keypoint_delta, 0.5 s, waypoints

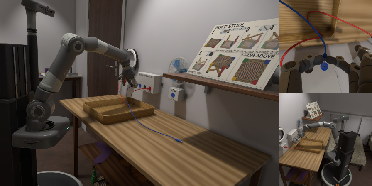R -31 273 1472, 30 84 46, -61 -21 77, 4, tips 0 -17 159, 30 93 177, 0 11 161, -30 93 177. Base. Camera 439, 2 22 98, 100 -8 0

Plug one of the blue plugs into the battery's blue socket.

R503498502498500503504501496t500510493i500501500m500484490r500501500 B500500500
